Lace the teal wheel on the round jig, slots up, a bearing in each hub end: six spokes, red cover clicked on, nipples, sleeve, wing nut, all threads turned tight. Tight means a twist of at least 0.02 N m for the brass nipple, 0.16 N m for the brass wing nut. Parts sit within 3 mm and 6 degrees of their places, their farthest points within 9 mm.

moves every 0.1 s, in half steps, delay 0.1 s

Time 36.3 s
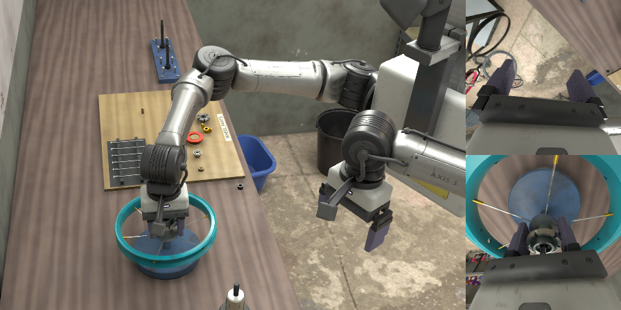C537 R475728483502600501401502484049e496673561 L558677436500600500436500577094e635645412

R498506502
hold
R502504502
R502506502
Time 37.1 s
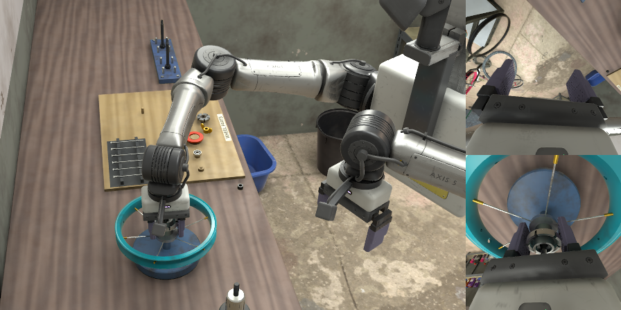C537 R475729483501600501401501484049e495673561 L557677436500600500436500577094e635645412

hold
hold
R500504500504500501500
R500500500506500501500
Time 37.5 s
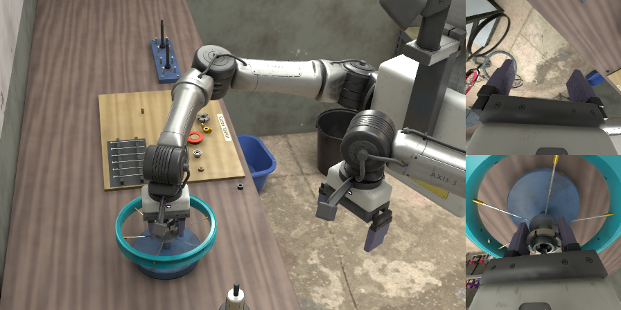C537 R475729483500600502401500484049e496673561 L557677436500600500436500577094e635645412

R498500502506500501500
R499500504502500500500
R499500504496500499500
R499500504489500498500
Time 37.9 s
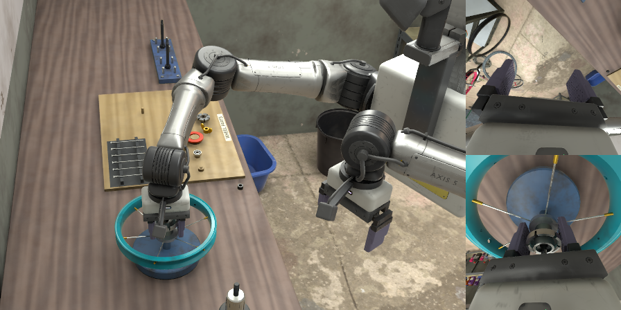C537 R475729483500600501401500484049e496673561 L557677435500600500436500577094e635645412

R500500500492500500500
R500500498
R500504500500500500500
R500508502504500501500
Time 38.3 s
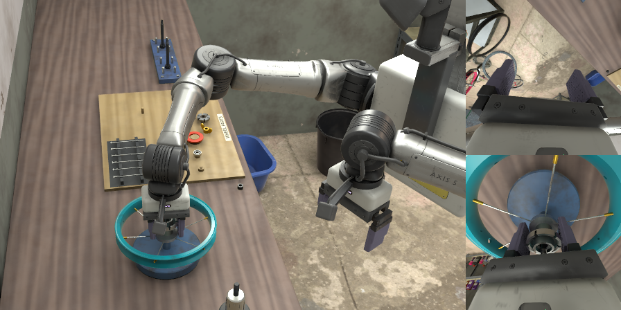C537 R475729483500600499401500484049e495674562 L557677436500600500436500577094e635645412

R498508502e502492491
Re501494496
hold
hold
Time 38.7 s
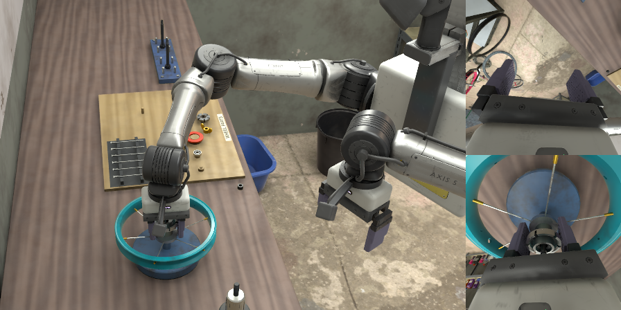C537 R475729483500600501401500484049e496673561 L557677436500600500436500577094e635644412

R500504502502500500510
R500500502500500500509
R500494502
R500486502
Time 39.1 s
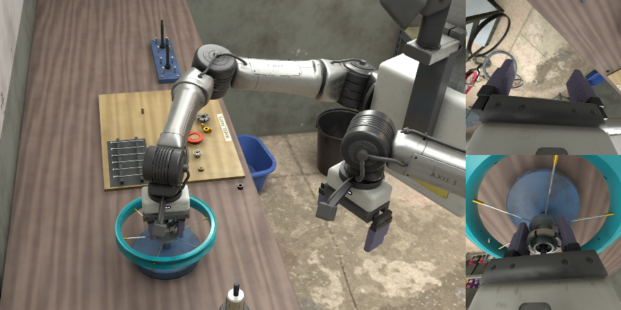C537 R475728483500600501401500484057e495673561 L558677436500600500436500577094e635645412

R498478502
R498476502
R498480502498500498500
R500486502
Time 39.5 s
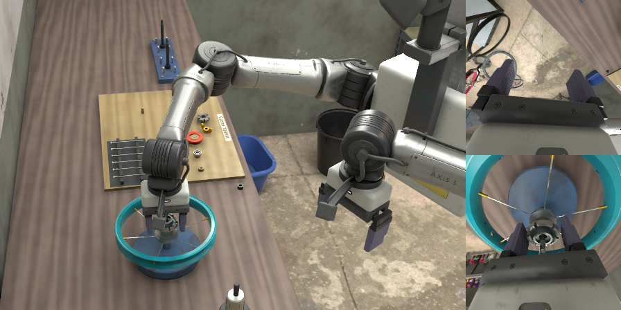C537 R474724484500600500401500484058e496671562 L557677436500600500436500577094e635645412

hold
hold
R500500498500500500460
R500500500500500500460
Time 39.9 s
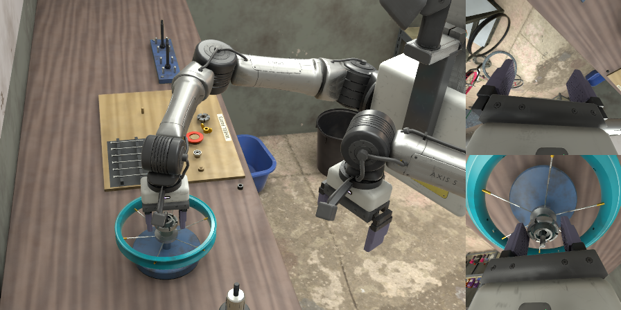C537 R474724484501600500401500484049e496671563 L557677436500600500436500577094e635645412

R500500500500500500460
R500500500500500500490
R500500500500500500490
R500500500500500500490
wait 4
R500502500
R500506500
R500512500
